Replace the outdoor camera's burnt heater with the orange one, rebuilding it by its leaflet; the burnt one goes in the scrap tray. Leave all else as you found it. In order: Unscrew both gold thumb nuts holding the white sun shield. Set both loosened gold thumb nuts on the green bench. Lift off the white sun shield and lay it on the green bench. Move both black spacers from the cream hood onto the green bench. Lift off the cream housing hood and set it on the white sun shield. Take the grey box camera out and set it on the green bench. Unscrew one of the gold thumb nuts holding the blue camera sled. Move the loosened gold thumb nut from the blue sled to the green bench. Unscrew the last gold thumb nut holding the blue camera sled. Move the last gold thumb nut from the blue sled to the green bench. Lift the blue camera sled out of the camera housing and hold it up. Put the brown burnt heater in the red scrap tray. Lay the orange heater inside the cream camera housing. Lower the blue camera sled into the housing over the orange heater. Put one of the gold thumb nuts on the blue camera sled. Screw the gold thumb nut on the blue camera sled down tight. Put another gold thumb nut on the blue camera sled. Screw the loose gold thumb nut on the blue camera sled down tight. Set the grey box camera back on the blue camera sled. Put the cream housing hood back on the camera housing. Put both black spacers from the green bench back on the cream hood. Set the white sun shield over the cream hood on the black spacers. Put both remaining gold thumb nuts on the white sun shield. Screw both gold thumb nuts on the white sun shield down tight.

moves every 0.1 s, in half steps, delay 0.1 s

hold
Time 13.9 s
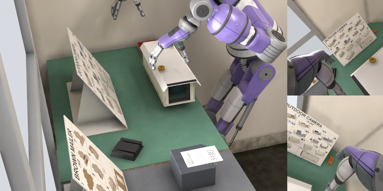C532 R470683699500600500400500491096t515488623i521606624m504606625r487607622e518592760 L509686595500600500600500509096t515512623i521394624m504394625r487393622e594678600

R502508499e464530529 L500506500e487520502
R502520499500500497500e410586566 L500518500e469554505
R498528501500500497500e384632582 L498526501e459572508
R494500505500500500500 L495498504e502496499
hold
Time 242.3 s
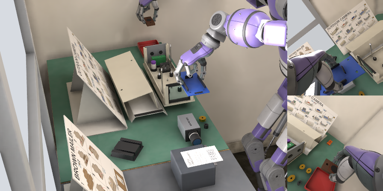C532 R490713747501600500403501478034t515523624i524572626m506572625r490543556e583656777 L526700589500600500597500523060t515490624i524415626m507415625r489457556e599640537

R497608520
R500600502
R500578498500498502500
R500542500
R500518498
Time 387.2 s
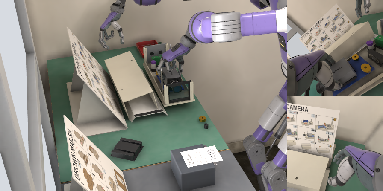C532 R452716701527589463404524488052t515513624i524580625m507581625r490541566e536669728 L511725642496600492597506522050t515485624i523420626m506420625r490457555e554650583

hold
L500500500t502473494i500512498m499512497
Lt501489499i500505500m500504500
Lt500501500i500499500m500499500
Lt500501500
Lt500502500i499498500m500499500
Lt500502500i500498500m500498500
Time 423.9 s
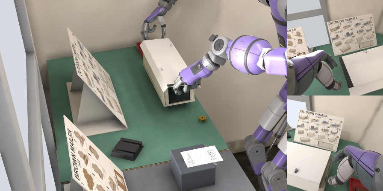C532 R500716710507594467401502485046t515516625i524577625m506577625r490540566e582657772 L527716597491594532595498531044t515482624i524423626m506423625r490460566e601658531

R559572538543490510500t500500499i500498500m500498500r499500500 L563572496457512490500t500501500i500502500m500501500
R540598522541490510500t500503500i500496500m500496500r499500500 L541598501460510489500
R515596506531492507500t500501500i500499500m500498500r500500501 L516596504467508492500t500497500i500504500m500504500e446538529
R504580501523494507500t500506500i500497500m500497499r501500499 L503580503475506494500t500498500i500502500m500502500e453530526
R500542500513496505500t500499500i499500500m500499500r501500500 L500542502486504497500t500497500
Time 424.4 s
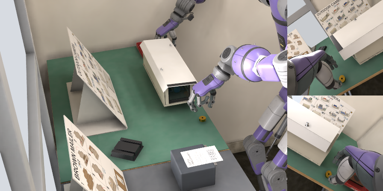C532 R509738717500600499402500478038t515520624i524574625m506574625r490540566e582659772 L536739596500600500597500523039t515481624i524427625m506426625r490460566e592665536

Rt500504500i500497500m500497500 Lt500493499i500503499m500503499r500499499
Rt500499500i500499500m500500501 L500500500t500498500i500501500m500501500r500499500
Rt500501500i501500500m500501500 Lt500501500i500499500
R498500500i500501500m500501500 Lr500500501
Li500499500
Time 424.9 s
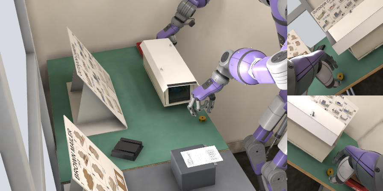C532 R509739717500600500403500477038t515520624i524573625m506573625r490540566e582660772 L537739596500600499597500522037t515479624i524427625m506427625r490459566e591666536

hold
hold
R502514500t500502500i500499500m500499500 L502512500t500498500
R502528500t500507499i500497500m500497499r500500499 L502526500t500494499i500503499m500502499r500500499
R504534501t500502500i500499500m500499500r499500500 L503534503t500499500i500501500m500500501r500501500
R504528501t500505499i500497499m500497499r500500499 L503528503t500496500i500502500m500502500r500500499
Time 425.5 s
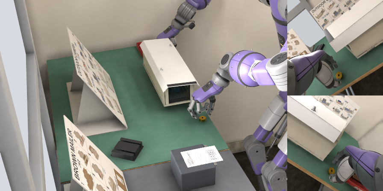C532 R509743717500600500403500477032t515525624i524571625m506571625r490540565e581662771 L537743596500600499597500523033t515476624i524428625m506428625r490460566e590668537

R501520502t500498500i500499500m500500501r500500501 L501520502t500501501i500500501r500500501
R500514500i500500501 L500514500t500498500i500501500r500499500
R500506500i500501501 Lt500502500r500500501
hold
hold
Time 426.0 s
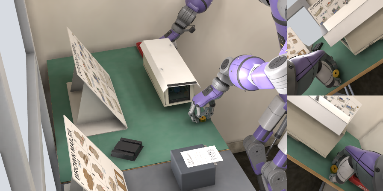C532 R509746717500600500403500477033t515523624i524571626m506571626r490540566e580664771 L537746596500600499597500523033t515477624i524429625m506429625r490460566e590670538

R500500500t500501500i500496499m500496499 Lt500497500i500502500m500502500
Rt500504500i500493499m500494499 Lt500495500i500504500m500504500
Ri500494500m500494500 Li500504500
Ri500496500m500495500 Lt500496500i500504500m500504500
Rt500503500i500496500m500495500 Lt500496500i500504500m500504500
Ri500495500m500495500 Lt500496500i500504500m500504500
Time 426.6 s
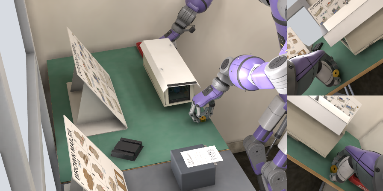C532 R509746717500600500403500477022t515527624i524564625m506564625r490540566e580664771 L537746596500600499597500523022t515472624i524435625m506434625r490460566e590670538

Rt500500501i500495500m500497500 Lt500501500i500504500m500504500
Rt500502499i500499499m500499499r500500499 Lt500499500i500501500m501500500
Rt501508498i499499499m500498498r500500498 Lt500494498i499502499m500501499r500500499
Rt501513497i499498499m500496498r500500497 Lt501488497i499503499m500502499r500500497
Ri499496498r500500497 Lt501487497i499504499m499504499
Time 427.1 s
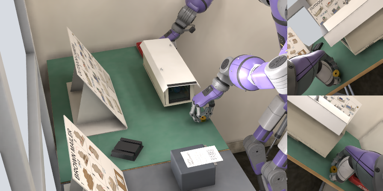C532 R509746717500600500403500477020t515528624i524562625m506562625r490540565e580664771 L537746596500600499597500523020t515471624i524436625m507436625r490460566e590670538

Ri499494498m500494498r500500497 Lt501490497i499505498m500505498r500500497
Ri499493498r500500497 Lt501490497i499507498m500506498r500500497
Rr500500497 Lr500500497
Ri499494499r500500497 Lr500500497
hold
